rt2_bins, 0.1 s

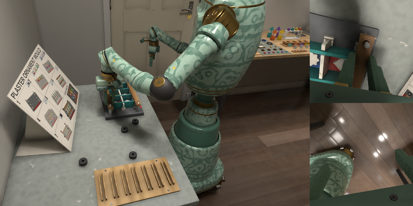R 356 -384 -9, 0 0 -100, 0 -100 0, 110. L 466 277 71, 1 6 -100, 90 43 3, 21. Base. Camera 201 1098 679, 6 -82 -58, -99 -13 8

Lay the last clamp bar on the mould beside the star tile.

0 128 128 128 128 128 128 0 128 128 128 128 130 128 181 128 128 128
